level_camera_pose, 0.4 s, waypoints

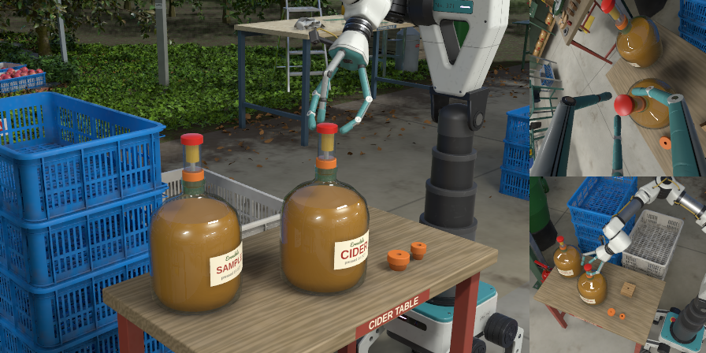R 122 341 1370, -34 75 -56, 39 66 65, 51, tips 0 -20 201, 33 19 200, -34 19 200. Camera 691, 0 32 95, 100 0 0
R530585593466575444539566565051t500500500i500500500m500500500

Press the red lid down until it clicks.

R530585593466575444539566565042t500514499
